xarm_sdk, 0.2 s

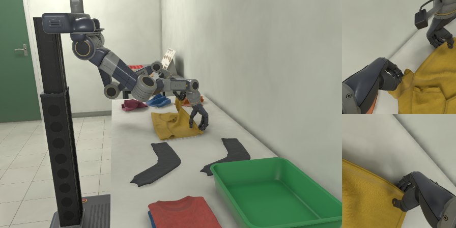R 596 -110 824, -34 -4 -94, 93 12 -34, 31, tips 15 24 124, 21 70 126, 4 70 125, -13 71 122, -28 72 109. L 556 109 922, 9 -2 -100, -98 19 -9, 0, tips 13 -50 120, 22 -57 126, 3 -58 127, -13 -49 122, -28 -51 109. Base. Camera 212 -1543 1377, 16 94 -31, 98 -18 -1
right.set_servo_cartesian([595.6, -109.8, 823.6, -159.9, -0.2, 97.2])
right.set_gripper_position(276)
right.move_thumb(14.8, 23.6, 124.2)
right.move_index(20.8, 69.5, 125.8)
right.move_middle(4.2, 70.0, 125.0)
right.move_ring(-12.8, 70.8, 121.8)
right.move_little(-27.6, 72.2, 109.1)
left.set_servo_cartesian([556.0, 108.8, 921.6, -174.8, 0.1, -101.0])
left.set_gripper_position(0)
left.move_thumb(13.5, -49.7, 120.4)
left.move_index(22.4, -56.9, 126.0)
left.move_middle(3.2, -57.9, 126.7)
left.move_ring(-12.7, -49.2, 121.9)
left.move_little(-28.1, -51.3, 109.0)
base.move(0.0, 0.0, 0.0)

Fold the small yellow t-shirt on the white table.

right.set_servo_cartesian([597.4, -122.1, 823.9, -159.9, -0.2, 97.2])
right.set_gripper_position(274)
right.move_thumb(15.3, 24.2, 124.1)
right.move_index(20.8, 69.4, 125.8)
right.move_middle(3.6, 69.5, 125.2)
right.move_ring(-12.7, 70.8, 121.8)
right.move_little(-27.7, 72.5, 108.8)
left.set_servo_cartesian([555.8, 108.9, 921.7, -174.8, 0.1, -101.0])
left.move_thumb(20.1, -78.4, 102.2)
left.move_index(19.3, -32.4, 113.9)
left.move_middle(4.8, -42.8, 119.2)
left.move_ring(-12.7, -49.1, 121.9)
left.move_little(-28.0, -51.3, 109.0)
base.move(0.2, 0.0, 0.0)
